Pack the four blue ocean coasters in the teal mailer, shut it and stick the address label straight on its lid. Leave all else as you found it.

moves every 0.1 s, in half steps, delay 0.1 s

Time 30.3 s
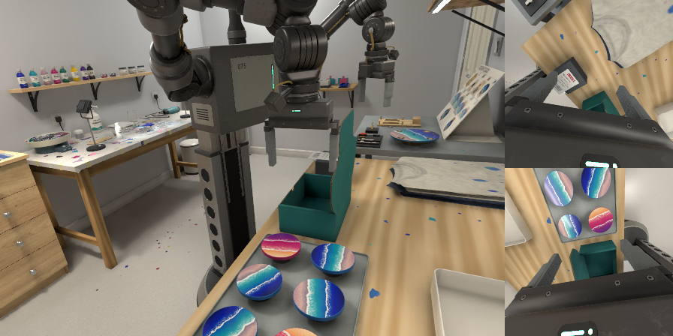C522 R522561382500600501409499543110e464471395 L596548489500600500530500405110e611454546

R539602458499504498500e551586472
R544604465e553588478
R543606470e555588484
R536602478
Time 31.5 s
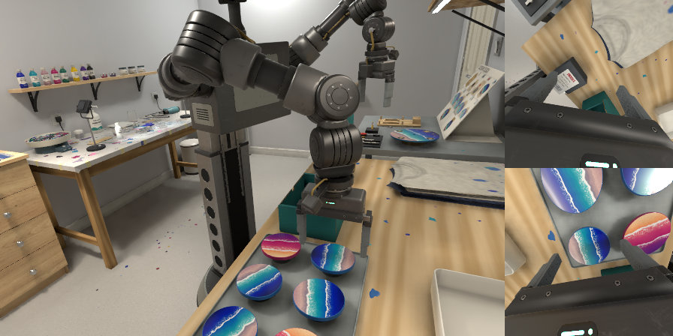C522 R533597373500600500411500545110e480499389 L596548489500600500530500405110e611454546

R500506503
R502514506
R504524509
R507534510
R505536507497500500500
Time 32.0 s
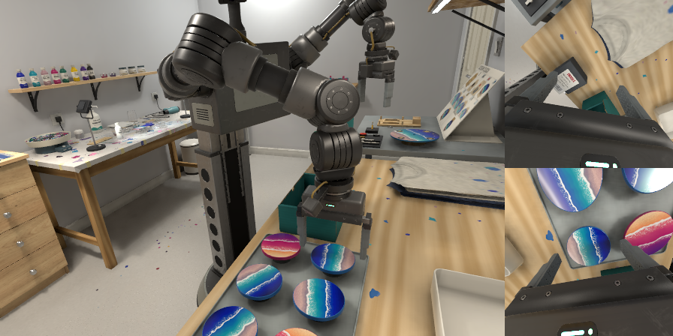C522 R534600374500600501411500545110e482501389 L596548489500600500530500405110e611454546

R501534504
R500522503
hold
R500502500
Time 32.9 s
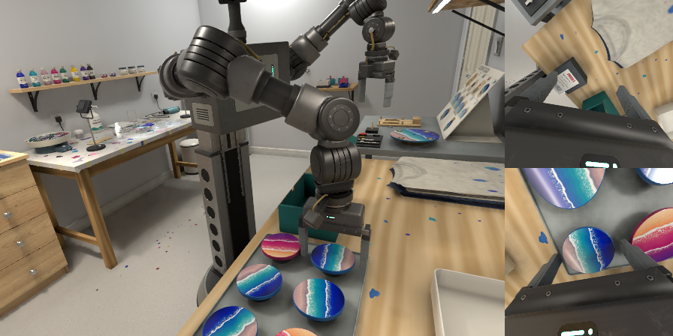C522 R534606375500600499411500545095e482505389 L596548489500600500530500405110e611454546

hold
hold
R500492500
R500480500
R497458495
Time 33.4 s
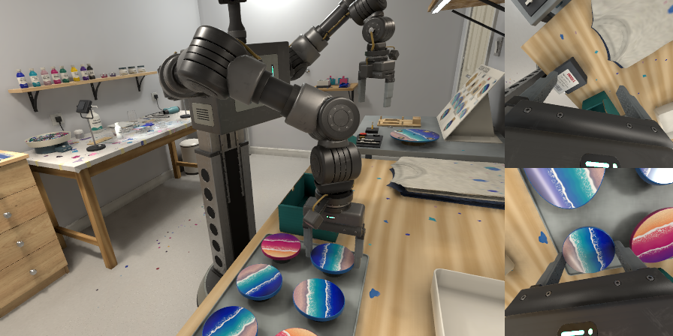C522 R534605375500600499411500545088e482503389 L596548489500600500530500405110e611454546

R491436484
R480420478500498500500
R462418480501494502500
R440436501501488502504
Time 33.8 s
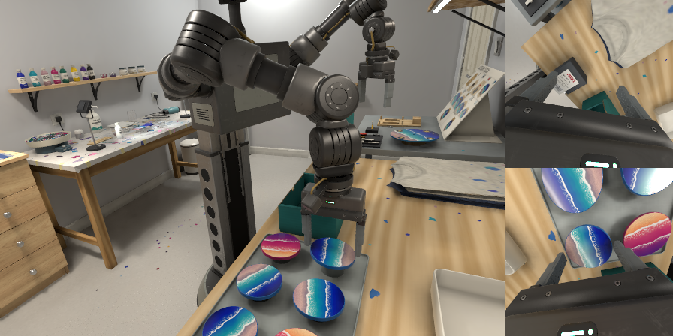C522 R533595373500600499410501544089e479497389 L596548489500600500530500405110e611454546

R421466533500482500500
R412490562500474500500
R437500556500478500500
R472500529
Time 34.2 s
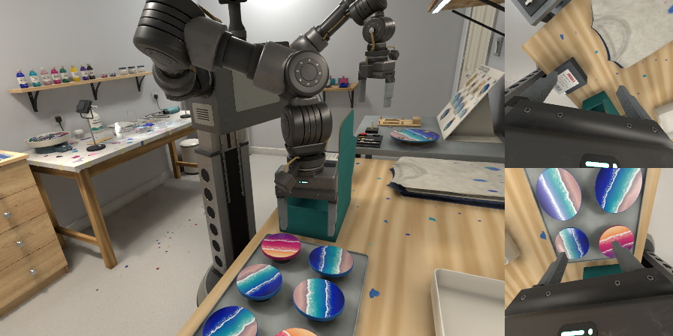C522 R517586379500600499405501532083e461489386 L596548489500600500530500405110e611454546

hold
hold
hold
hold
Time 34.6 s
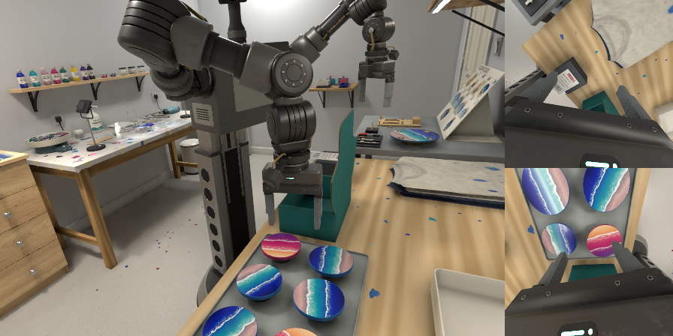C522 R516587381500600499404500529083e461489386 L596549489500600500530500405110e611454546

hold
R511500495500502500527
R526500489500506500500
R553502478500514500500
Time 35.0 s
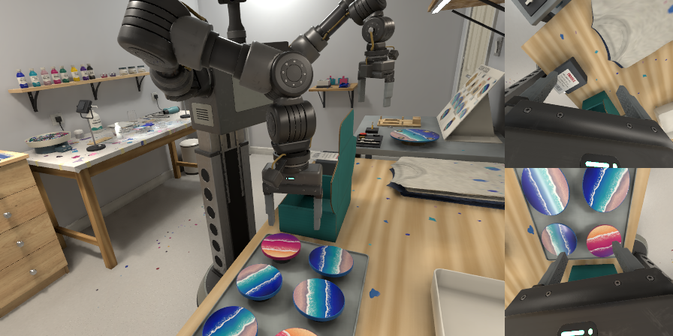C522 R516587380500600499405500530083e463489387 L596548489500600500530500405110e611454546

R571508470500520500500
R575526467502522499500
R564544472502518499500
R539546482
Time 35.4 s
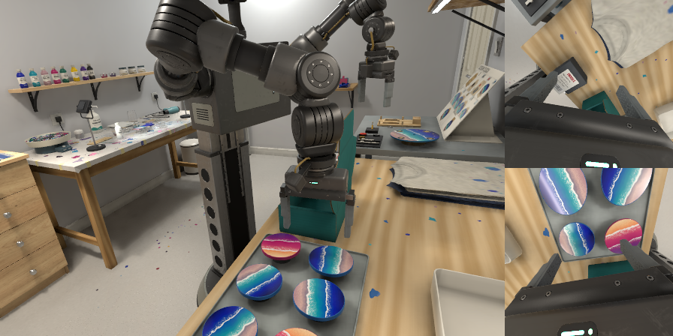C522 R528588375500600500408500540110e473492388 L596548489500600500530500405110e611454546

R518538490500504500500
R503520498
hold
hold
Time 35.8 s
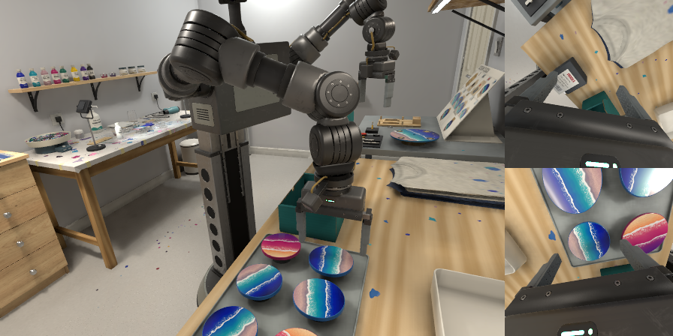C522 R533596373500600501410500545110e480499389 L596548489500600500530500405110e611454546

hold
hold
R499512498
R497524500497500500500
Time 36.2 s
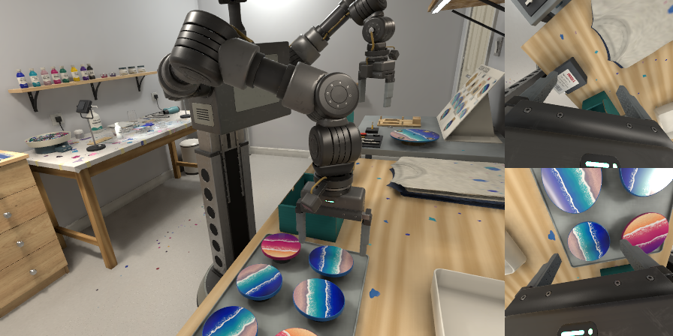C522 R533596373500600500410500545110e480499389 L596548489500600500530500405110e611454546

R497536500
R498540501
R498538501
R500530500
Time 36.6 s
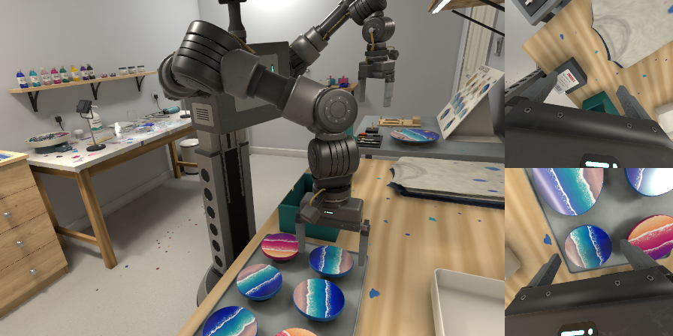C522 R533604373500600499410500545110e480504389 L596548489500600500530500405110e611454546

R500518500
hold
hold
R500498500500500500471
hold
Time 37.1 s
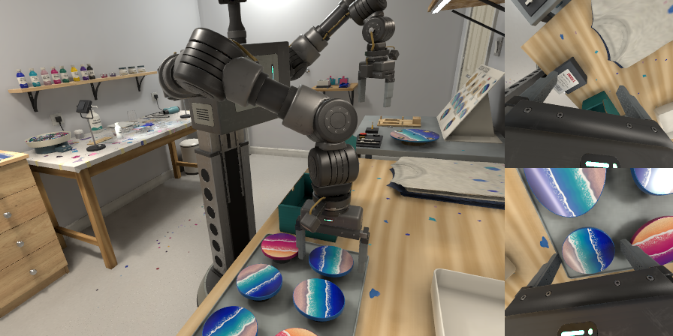C522 R533606373500600499410500545110e481505389 L596548489500600500530500405110e611454546

hold
hold
hold
hold
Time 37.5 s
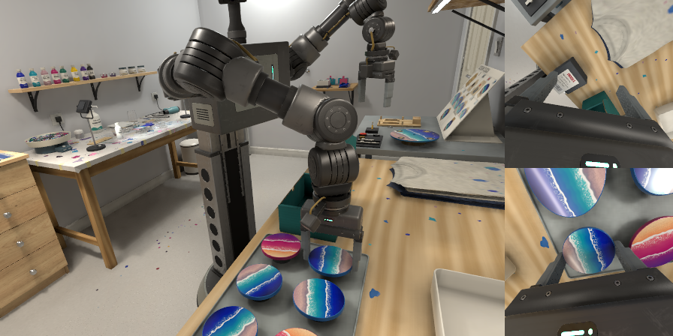C522 R533606373500600499410500545088e481505389 L596548489500600500530500405110e611454546

R500498500
R500488500
R499472498
R495446493
R488426486
R471416491500496500500
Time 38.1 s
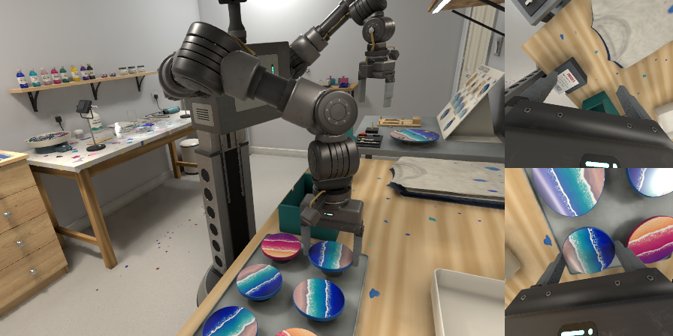C522 R532599372500600499410501544088e478499389 L596548489500600500530500405110e611454546

R452426502501492502500
R431454527501484502500
R417480553500478500500
R417496577500472500500e417476490
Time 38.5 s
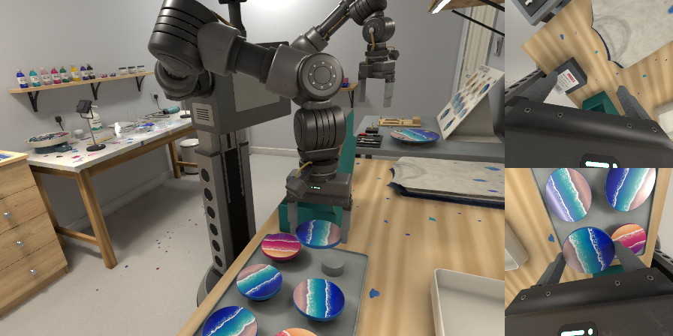C522 R522587374500600499407500538088e465491387 L596548489500600500530500405110e611454546

R428500589500466500500e433480495
R453500596501464502500e466484500
R477500599501462502500e492488503
R504498597501460502500e527488508
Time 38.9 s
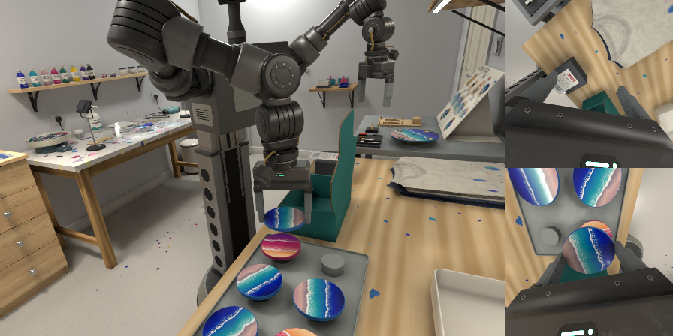C522 R509587391501600499401501517088e456487386 L596548489500600500530500405110e611454546

R526500597501460502500e554492511
R547500594503460500500e579492518
R559500595503462500500e593492525
R570500593500462500500e599490530
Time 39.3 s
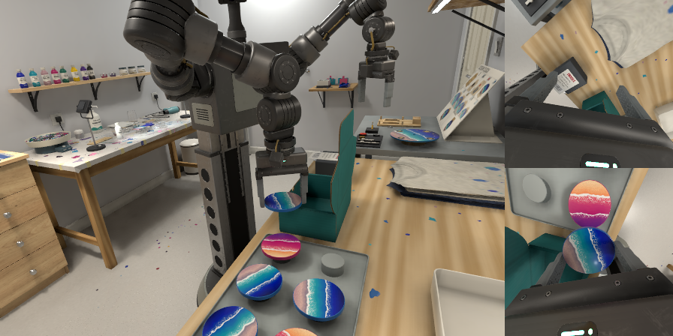C522 R515587410500600499401500490088e470485389 L596548489500600500530500405110e611454546

R575500589500462500500e606494540
R572500582500464500500
R562498571500470500500
R545498554502478499500
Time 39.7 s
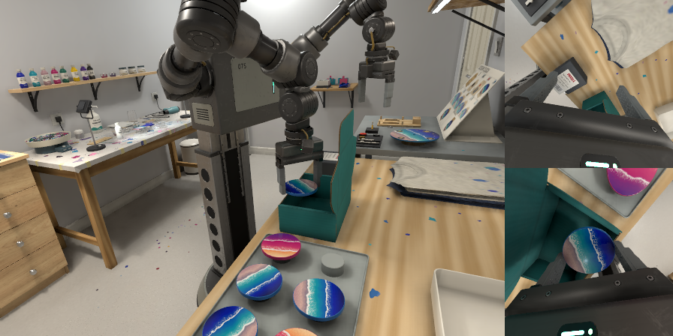C522 R529587426500600499406499466088e489484398 L596548489500600500530500405110e611454546

R530500535502486499500
R514500517502492499500
hold
hold
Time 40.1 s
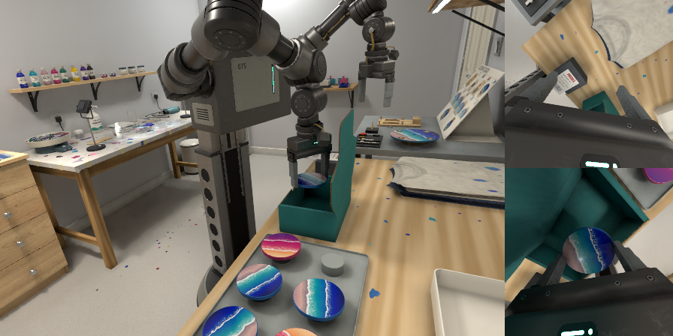C522 R534587433500600500410500457088e493485400 L596548489500600500530500405110e611454546

hold
R504508499
R510520498
R518542497
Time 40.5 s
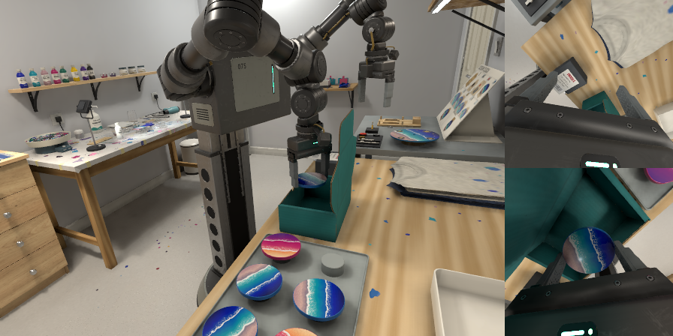C522 R534588433500600500410500457088e494486400 L596548489500600500530500405110e611454546

R519562496500498500500
R513578498
R507580500
R502570499
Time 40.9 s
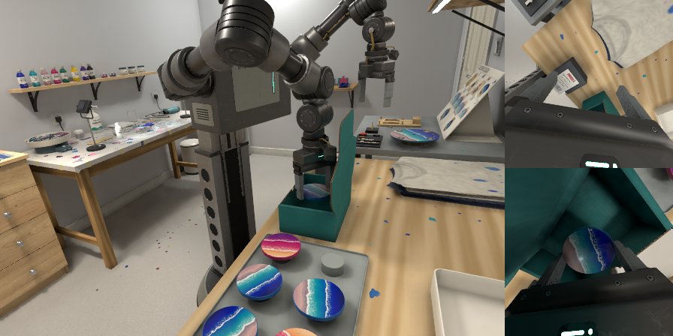C522 R537600432500600500410500456088e499497400 L596548489500600500530500405110e611454546

R500554500
R498538501
R498526501500500500516e507516503
R500514500
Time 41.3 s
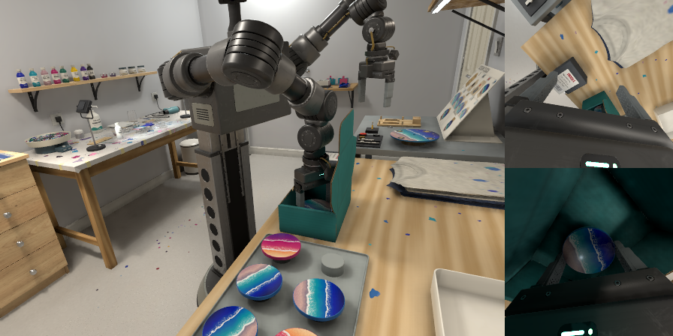C522 R537610432500600500410500456088e501504400 L596548489500600500530500405110e611454546

hold
R500500500
hold
hold
R498486501
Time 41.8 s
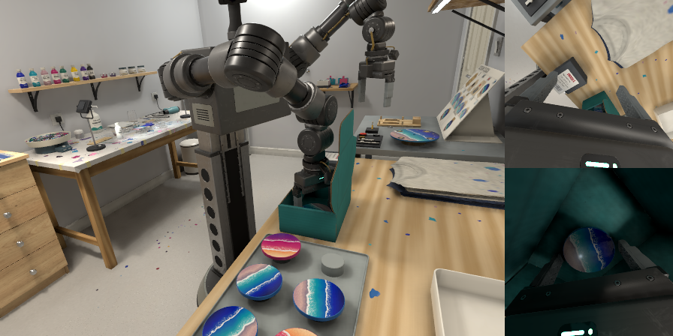C522 R537611432500600500410500456104e501504400 L596548489500600500530500405110e611454546

R498470501
R497440502
R494416502
R494394502
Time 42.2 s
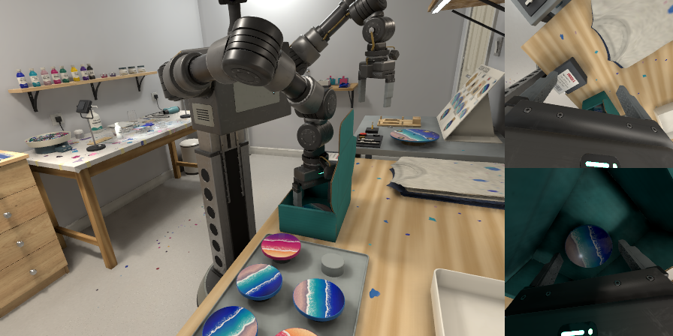C522 R537604433500600500410500456104e499496400 L596548489500600500530500405110e611454546

R490388500500502500506
R471402483500514500500
R452424463500526500500e427438483
R438450443501536502500
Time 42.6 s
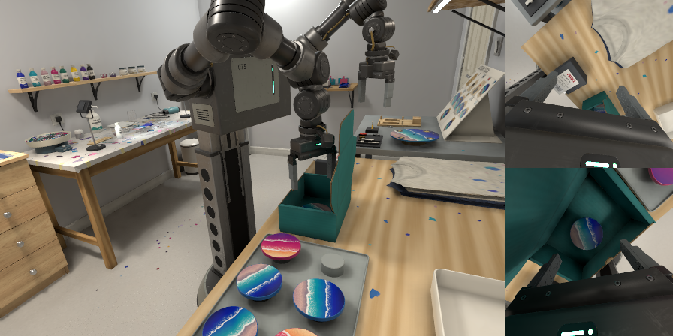C522 R534584431501600499408500461110e489482399 L596548489500600500530500405110e611454546

R435464435501540502500
R437478432501542502500
R443486430500542500500
R448494426500542500500
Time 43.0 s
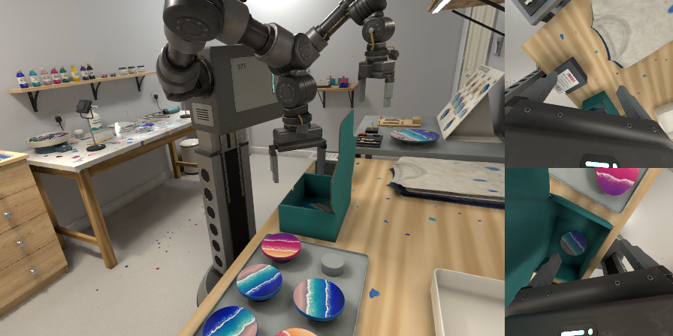C522 R522577418500600500401500487110e471479392 L596548489500600500530500405110e611454546

R453498426500540500500
R457502421498540501500e438506485
R458506419498542501500
R463512419500542500500
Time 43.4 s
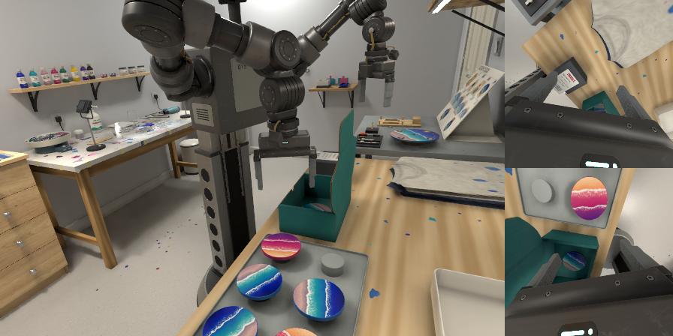C522 R513577403500600500401500514110e458481389 L596548489500600500530500405110e611454546

R465516419500540500500
R468518415500540500500
R469520414498542501500
R469522414498542501500e469534487
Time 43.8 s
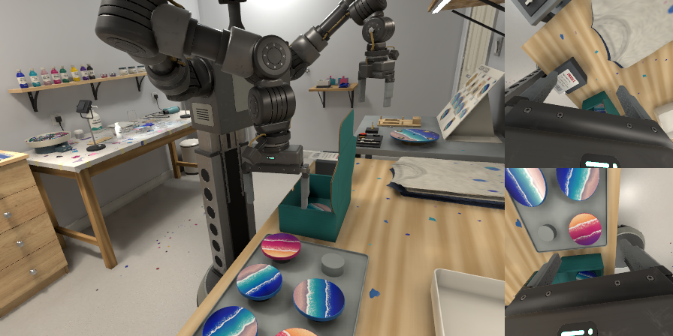C522 R506580387500600501409500541110e450486386 L596548489500600500530500405110e611454546

R470522416498542501500e472538488
R470522416500540500500
R470526416500540500500
R474540428499534498500
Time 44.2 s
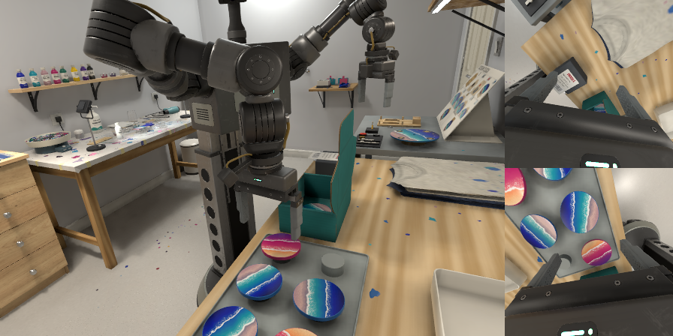C522 R500585370500600501424499565110e445493384 L596548489500600500530500405110e611454546

R480554443497528500500
R490554468498516501500
R498542487
R502522499
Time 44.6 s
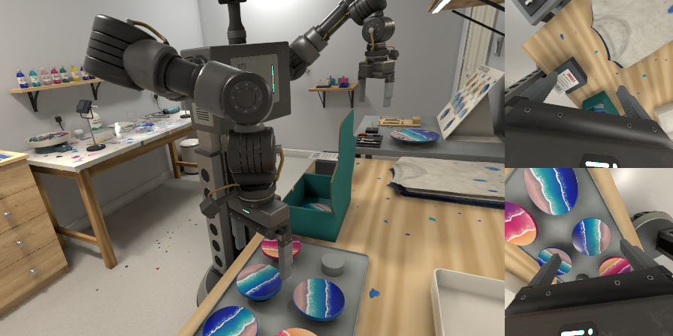C522 R497594361500600501435499576110e446499382 L596548489500600500530500405110e611454546

hold
hold
hold
hold
